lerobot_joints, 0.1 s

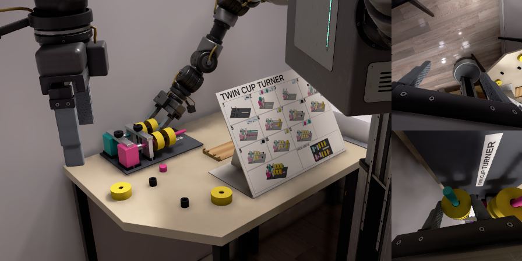R joints 57 75 -117 90 15 -1 63, 474 -525 60, 68 24 -69, -51 84 -21, 57. L joints 131 32 -129 89 -76 34 139, 560 333 439, 0 0 -100, 0 -100 0, 110. Torso joints 854. Camera 466 846 668, -9 -90 -42, -99 12 -4
{"right_j1.pos": 56.8, "right_j2.pos": 75.3, "right_j3.pos": -117.2, "right_j4.pos": 90.5, "right_j5.pos": 15.2, "right_j6.pos": -1.0, "right_j7.pos": 62.6, "right_grip.pos": 52, "left_j1.pos": 130.6, "left_j2.pos": 31.6, "left_j3.pos": -129.4, "left_j4.pos": 88.6, "left_j5.pos": -75.6, "left_j6.pos": 34.0, "left_j7.pos": 139.4, "left_grip.pos": 100, "t1.pos": 853.6}

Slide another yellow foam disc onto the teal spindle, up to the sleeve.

{"right_j1.pos": 56.9, "right_j2.pos": 75.2, "right_j3.pos": -117.1, "right_j4.pos": 90.4, "right_j5.pos": 15.1, "right_j6.pos": -1.1, "right_j7.pos": 62.7, "right_grip.pos": 62, "left_j1.pos": 130.5, "left_j2.pos": 31.5, "left_j3.pos": -129.4, "left_j4.pos": 88.4, "left_j5.pos": -75.6, "left_j6.pos": 34.1, "left_j7.pos": 139.3, "left_grip.pos": 100, "t1.pos": 853.6}
